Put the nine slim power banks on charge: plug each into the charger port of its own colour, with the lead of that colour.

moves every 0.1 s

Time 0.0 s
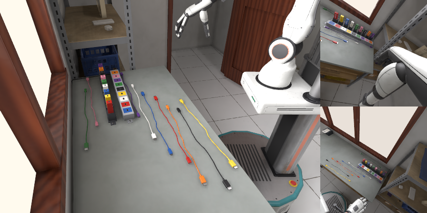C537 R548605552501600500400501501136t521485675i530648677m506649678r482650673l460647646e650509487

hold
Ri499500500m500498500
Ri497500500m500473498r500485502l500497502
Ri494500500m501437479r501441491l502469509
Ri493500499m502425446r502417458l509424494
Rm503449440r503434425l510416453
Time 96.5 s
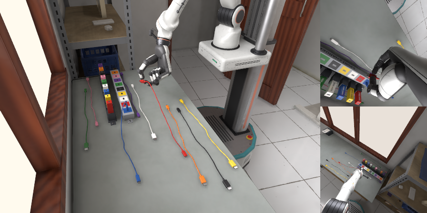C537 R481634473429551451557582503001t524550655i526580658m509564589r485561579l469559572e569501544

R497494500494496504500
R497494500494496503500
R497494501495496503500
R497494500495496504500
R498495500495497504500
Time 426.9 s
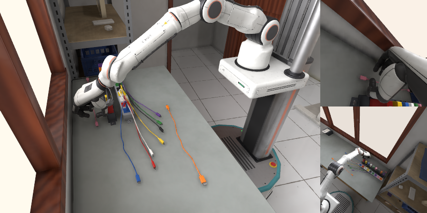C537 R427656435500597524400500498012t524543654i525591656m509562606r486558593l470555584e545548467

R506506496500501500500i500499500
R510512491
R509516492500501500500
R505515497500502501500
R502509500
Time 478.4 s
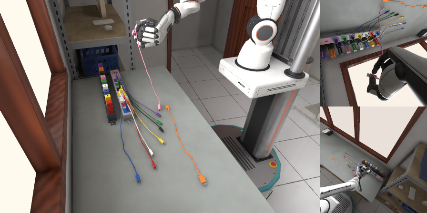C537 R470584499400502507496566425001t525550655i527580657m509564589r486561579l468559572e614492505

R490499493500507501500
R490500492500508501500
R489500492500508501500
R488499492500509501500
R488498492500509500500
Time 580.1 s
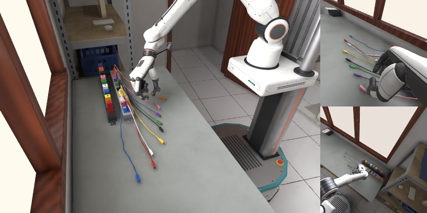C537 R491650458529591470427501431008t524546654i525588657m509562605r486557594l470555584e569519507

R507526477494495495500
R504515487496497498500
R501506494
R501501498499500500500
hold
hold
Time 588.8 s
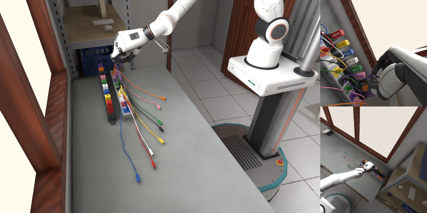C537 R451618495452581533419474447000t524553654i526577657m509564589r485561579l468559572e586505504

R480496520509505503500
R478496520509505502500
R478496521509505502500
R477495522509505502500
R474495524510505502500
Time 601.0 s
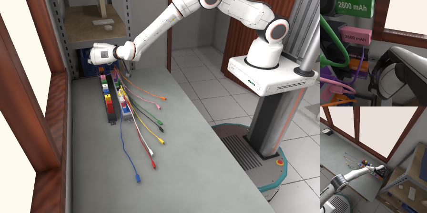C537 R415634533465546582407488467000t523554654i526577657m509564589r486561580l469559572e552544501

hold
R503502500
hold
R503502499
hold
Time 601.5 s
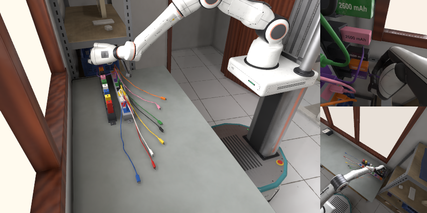C537 R415634533465546582407488467000t524554654i526577657m509564589r486561580l469559572e552543501

R503502499
hold
R502503500
hold
R501504501
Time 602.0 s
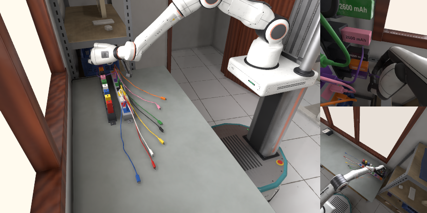C537 R416634533465546582407488467000t524554654i526577657m509564589r486561580l469559572e553543501

hold
hold
hold
R502502500
R502500500
R501498500
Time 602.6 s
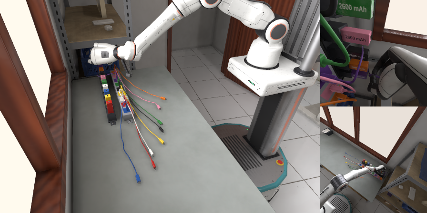C537 R416634533465546582406488467000t525554654i526577657m509564589r486561580l469559572e553543501

R501496500
Rt507520490i505479486m500500499r499500499
Rt505516492i504483489m500501498r499501497l500501498
Rt504512495i503487492m500501498
Rt502511495i502489493r500501499l500500499
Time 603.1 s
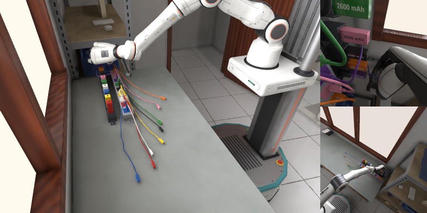C537 R416633533465546582406488467000t527553655i526576657m509565587r485562577l468560570e553543501

Rm500499501r500500501l501499501
hold
hold
R500498501501501497500
R500498502501501495500t502510496i502490494m500500501l501500501
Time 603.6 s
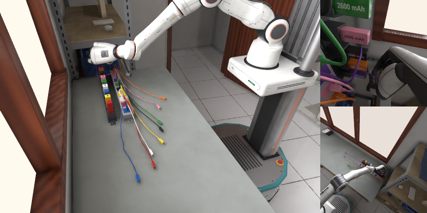C537 R416633533466546582406490467000t527553655i526576657m509564588r485562579l468559571e553543501

R500498502501500494500
R500499502502500494500t502512495i503488493
R499499501502500495500t501510495i502490494
R500500500501500496500t502512495i502488493
Rt502511495i501489493
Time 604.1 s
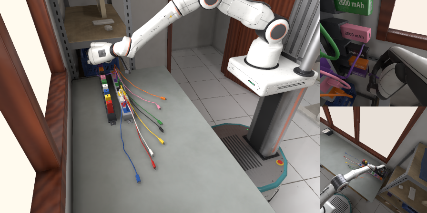C537 R415634534471547584406501467000t527553655i527576657m509564589r485562579l469559572e552544501

Rt501508497i501491495
hold
hold
Ri502492495
hold
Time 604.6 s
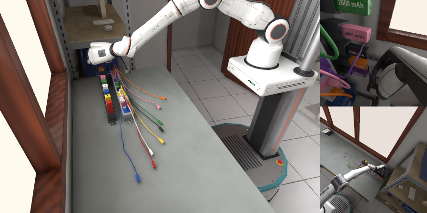C537 R415634534471547584406501467000t526552655i526576657m509564589r485562579l469559572e552544501

R501500501
hold
R501501501
R501501500
R501502500
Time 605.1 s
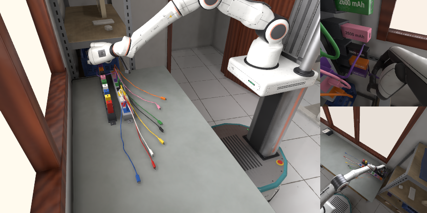C537 R415634534471547584406501467000t526553655i527576657m509564589r485562579l469559572e552544501

Rt501509496i501491495
Rt502511495i502489494
R502501501t502513494i502487493
Rt503515492i503485491
Rt503517492i503484490
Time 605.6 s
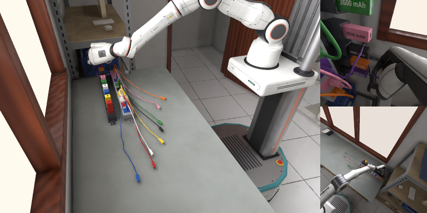C537 R415634534471547584406501467000t526553655i526576657m509564589r485562579l469559572e552545501

Rt503519491i504482489
R501500500
R501498500t503519490
hold
R500497501t503517491i504484490
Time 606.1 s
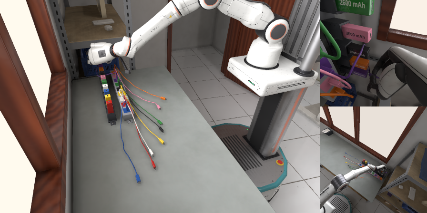C537 R415634534471547584406501467000t526553655i526576657m509564589r485562579l469559572e552544501

R499498501t502512494i502488493m500500499r500500499l500500499
R500499501t502508496i502492495
R501501501l501500500
R501502501m500500501
R501502500t501509496i501491495r500500501
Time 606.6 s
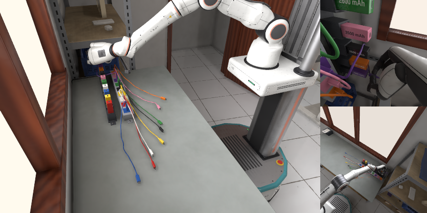C537 R415634534471547584406501467000t526553654i527577656m509564588r486562578l468559571e552545501

Rt502511495i502489494
Rt502513494i502487493
Rt503515493i503485492
Rt503518491i504483490
R501499501498500500500t503519491i504482489
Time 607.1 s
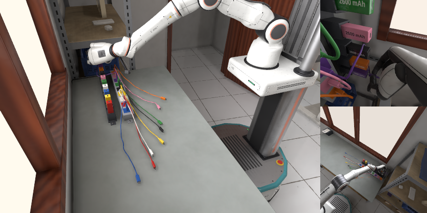C537 R415634534471547583406501467000t525553654i526576657m509564589r486562579l469559572e552545501

R501498501495500500500
R501497502492500499500
R500496502490500497500t502514493i503486492r500500499
R500496502492500498500t502510495i502490494m500501499r499501498l500501499
Rr499500499
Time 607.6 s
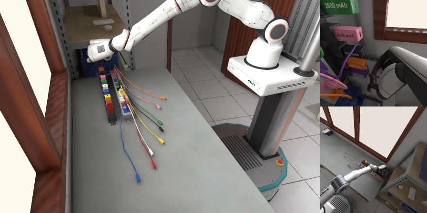C537 R415634534473558577405499467000t525553655i527577657m509564588r486562579l468560571e553542504

R501499500499500500500t501509496i501491495
Rt502508496m500499500l501499501
Rm500499501
Rr500500501
hold
R501500499
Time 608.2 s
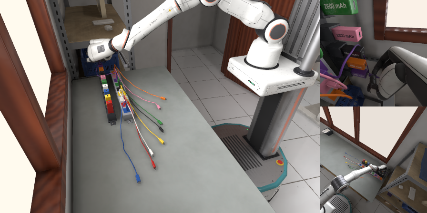C537 R415634534473559576405499467000t525553654i526576657m510564589r485561579l468559572e553542504

hold
R501501500
hold
Rt501509496
R501501501t501512495i502489494
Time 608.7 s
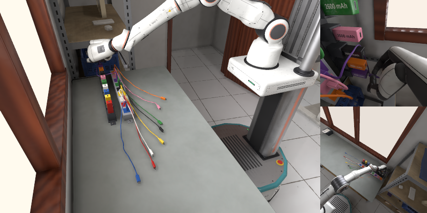C537 R414635534473559576405499467000t525553654i526576657m510564589r485561579l468559572e553542504

hold
R501501502
Rt503513494i503487493
Rt503515493i503485492
Rt503517492i503484490
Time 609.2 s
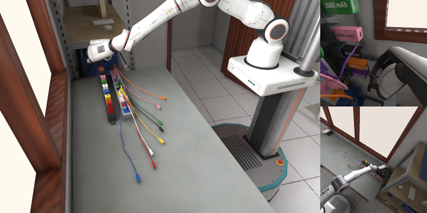C537 R414635535473559576405499467000t525553654i528576657m510564589r485561579l468559572e553543504

R502502501t503518491i502482489
hold
hold
R502502501501500502500
R503503501503499505500t505523488i505477485
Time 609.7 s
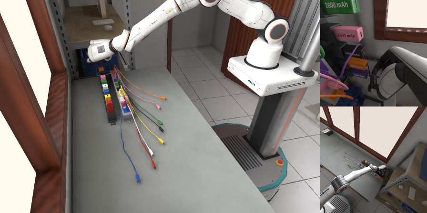C537 R414635535472558576405498467000t524553654i526577657m510564589r485561579l468559572e553543504

R504504500504499507500t505524487i505476484
R504504500503499507500t505524486
R504505500502500505500i505476483
R504506500501500504500
hold
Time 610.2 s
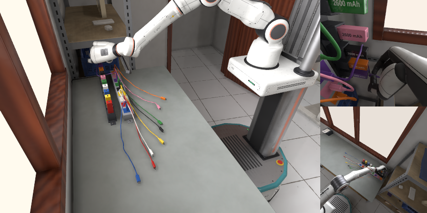C537 R415635534465551578407489466000t524554654i527577657m510564589r485561579l468559572e553542503

hold
hold
hold
hold
hold
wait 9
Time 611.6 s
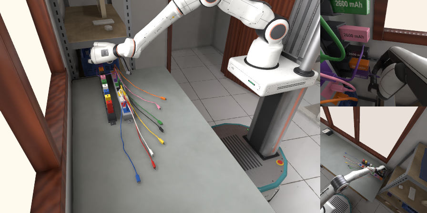C537 R415635534465551578407488466000t524554654i527577657m510564589r485561579l468559572e553542503

hold
hold
hold
hold
hold
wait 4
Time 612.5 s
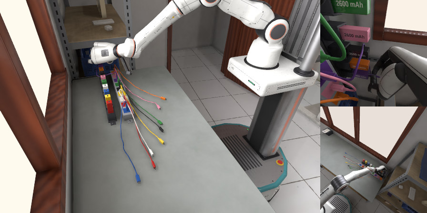C537 R415636534465551578407488466000t524554654i527577657m510564589r485561579l468559572e553542503

hold
R502502501501500500500
R502503501
R502504501501500500500
R502505501502500500500
R502506501
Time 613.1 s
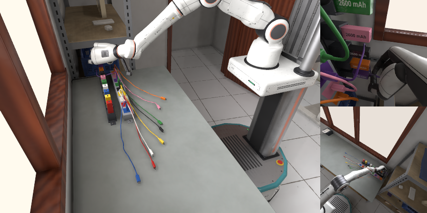C537 R415636534465549580407489466000t524554654i527577657m510564589r485561579l468559572e553543503

R502507501501500500500
hold
R503507501
Rt506524487
Rt505525486i505475483
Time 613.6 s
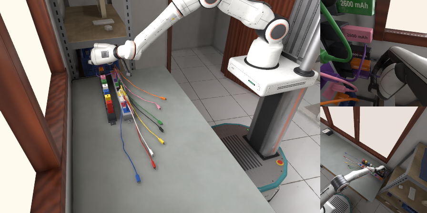C537 R415636534464549580407488465000t523554654i526577657m510564589r485561579l468559572e552544503

hold
hold
hold
hold
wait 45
R502506502500500500500
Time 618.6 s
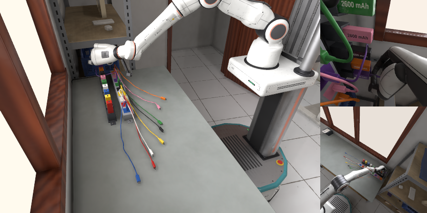C537 R415636534464549580407488465000t522554654i527577657m510564589r485561579l468559572e552544503

R502507502
R503508502500500500500
R503508502
R503508502500500500500
hold
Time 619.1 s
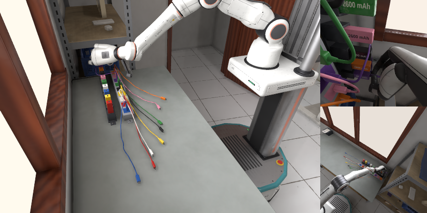C537 R415637534463548580407487465000t521554654i526577657m510564589r485561579l468559572e552544503

hold
hold
hold
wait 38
R503509503500500500500
R503510503500500501500
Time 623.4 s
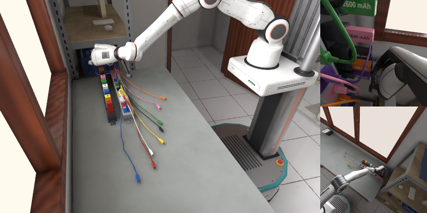C537 R415637534463548580407486465000t521554654i527577657m510564589r485561579l468559572e552544503

R504511503499501501500
R504512503499501501500
hold
R504512503
hold
hold
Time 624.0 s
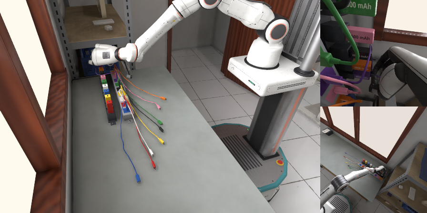C537 R415637534462548579408483466000t521554653i526577657m510564589r485561579l468559572e552544503

R503514502501500500500
hold
R503515502501500500500
R503515503501500500500
R503516503
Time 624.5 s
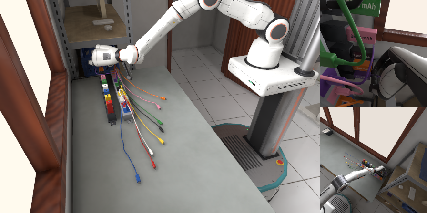C537 R415637534461545580408482465000t520554653i526577657m510564589r485561579l468559572e551545503

R504516504499500498500
hold
R503516504499501498500
hold
R504516503
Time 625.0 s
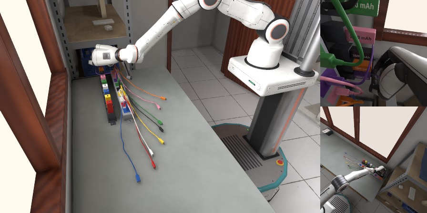C537 R415637534461547579408482466000t520554653i526577657m510564589r485561579l468559572e552545503

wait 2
R503513503500500499500
R502508502
R502504502
R501500501
R501498501
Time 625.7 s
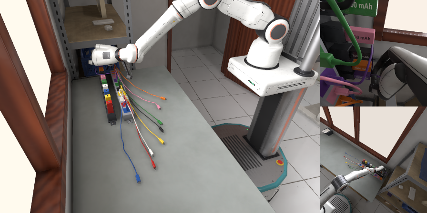C537 R415637534461547579408482466000t521554654i527577658m510564589r485561579l468559572e552544503

R501497501501500499500
R501496501501500498500
Rt506521489i504479486m500500499r500500499
R501496501t505517492i503482489m500501499r500501498l500501499
Rt505514494i503484491
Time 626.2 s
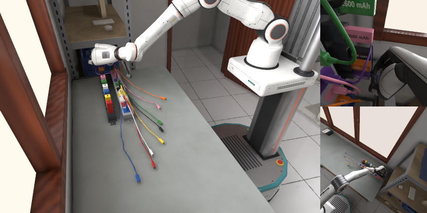C537 R415636534463548580407484466000t522554654i527577658m510564588r485562579l468560571e552544503

R501498500t504513494i502486492r500500499l501500500
Rt504512494i503487492
Rt504512495m500499501r500500501
Rl501500501
hold
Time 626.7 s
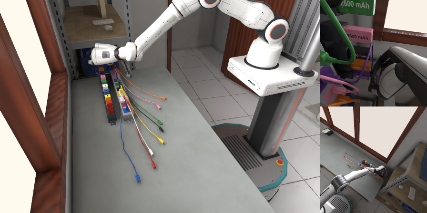C537 R415636534462547580407484466000t523554654i528577658m510564589r486562579l469560572e552544503

hold
R501500500
R501501500i501487493r500499500
R501501500t503508496i500491494m500499504r500499502l501499502
Rt502501499i499500497m499497510r500497508l502497508
Rt502496500i499507499m499500511r500495510l501498508
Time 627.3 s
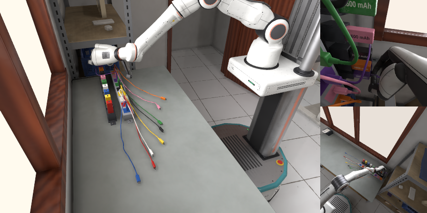C537 R415637534462547580407484466000t523553654i526578657m509561596r486559585l470557577e552544503

Rt502495501i499508500m499500512r500497510l501498509
Rt502495501i499507500r500499507
Rt500498500i499502500m500500503r500500503l500499504
Rm500500501r500500501
Ri500499500
Ri500499500
hold
R502499499
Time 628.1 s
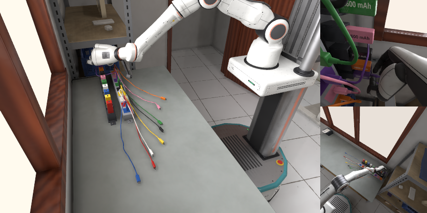C537 R415637534462547580407484466004t524548654i525586657m509562605r486557593l469556585e552544503

R502499497
R502499496
R503499495
R504498495
R504494493t500497501i499502500
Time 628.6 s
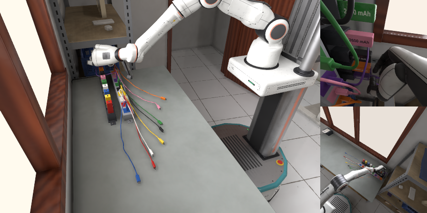C537 R416636531462547580407484466004t524548654i525586657m509562605r486557593l469556585e552543502

R508485485500499500500
R514476477499497500500t500498500
R523469475495494498500
R527471479493493497500
R519481488495495498500
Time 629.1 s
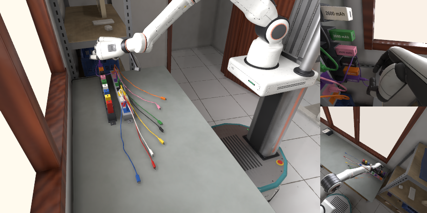C537 R425623520456553573411483458007t524546655i525587657m509562605r486557593l469556585e562528500

R508495496
R501501500499500499500
Ri501500500
hold
hold
Ri499500499
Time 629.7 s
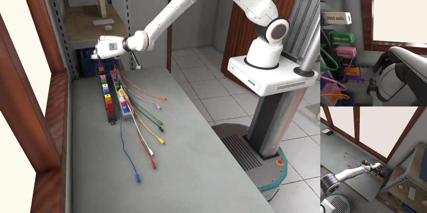C537 R426624519456554572411484458007t524546654i526587657m509562605r486557593l469556585e564525500

R508497498497498499500
R522492494492493497500i499500500
R531488493489490496500
R531490494489491496500
R527494495490493495500
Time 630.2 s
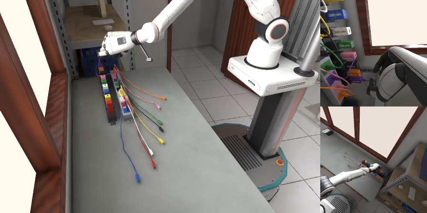C537 R436621515451565558416481450008t524546654i525588657m509562605r486557593l469556585e573515504

R524495495491494495500
R522495496492494496500
R521497496493494497500
R519499496493495497500
R518501495493495496500
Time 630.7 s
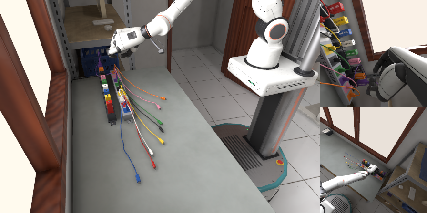C537 R447619511449575543421479443008t524546654i525588657m509562605r486557593l469556585e583507508

R517502495494495496500
R516503495494495496500i501500500
R515504494494496496500
R514506494494496495500
R513507494494496494500i499500500
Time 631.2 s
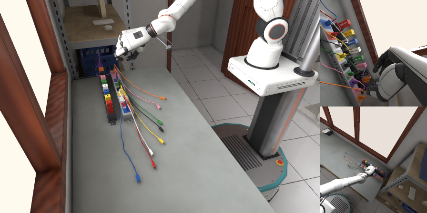C537 R456622507452582530424478438008t524546654i526588657m509562605r486557593l469556585e586505510

R513507495494497493500
R514507494494497493500
R514507494494497493500
R514508493494497493500
R514508493495496492500
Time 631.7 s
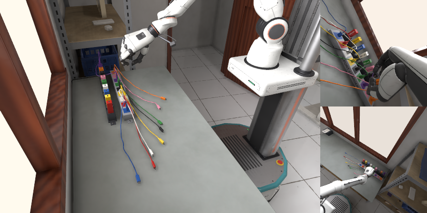C537 R463627503461590519425481436008t524546654i525588657m509562605r486557593l469556585e587504511

R514508493494496492500
R514508493494496491500
R515509492493494490500
R516509492493494489500
R517510492493494487500
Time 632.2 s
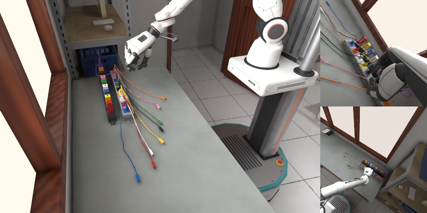C537 R470632499474596507428485432008t524546654i525588657m509562605r486557593l469556585e585506513

R518510491493493486500
R518510491493492485500
R518511491493493484500
R517512491493493484500
R518514491493493484500
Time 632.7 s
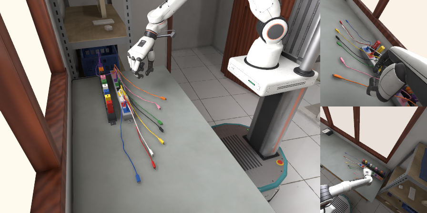C537 R482639492504600492436496423008t524546654i525588657m509562605r486557593l469556585e577512516

R519518491493493485500
R519522490493493485500
R519526489492493485500
R519529489491493485500
R517526492492494488500
